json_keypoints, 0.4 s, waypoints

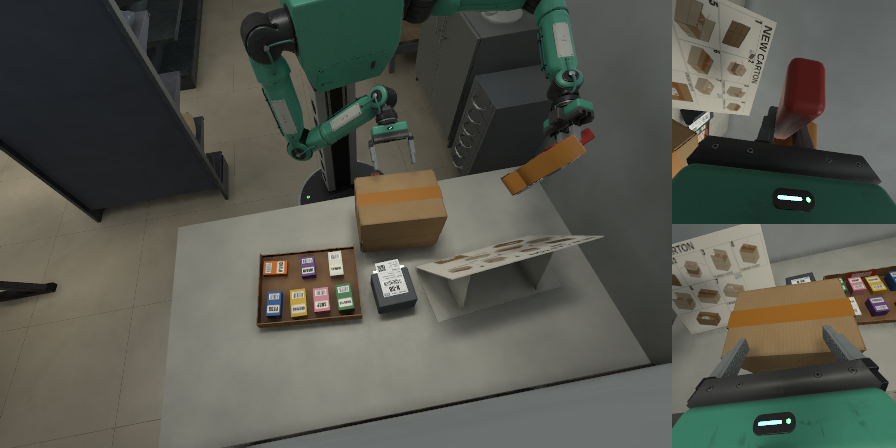R 430 32 244, 83 -14 -54, -17 -99 0, 110. L 673 401 383, 86 -48 -19, 32 21 92, 22. Base. Camera 1055 -326 1066, -50 11 -86, 33 94 -7
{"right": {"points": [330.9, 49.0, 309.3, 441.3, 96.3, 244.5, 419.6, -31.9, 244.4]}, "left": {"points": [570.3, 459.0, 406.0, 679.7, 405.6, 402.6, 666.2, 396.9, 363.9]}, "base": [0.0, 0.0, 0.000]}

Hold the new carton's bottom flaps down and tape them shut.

{"right": {"points": [330.8, 49.0, 308.9, 441.2, 96.2, 244.1, 419.4, -32.0, 244.0]}, "left": {"points": [571.3, 468.9, 387.8, 687.4, 442.3, 369.9, 680.6, 429.8, 355.8]}, "base": [0.0, 0.1, 0.000]}
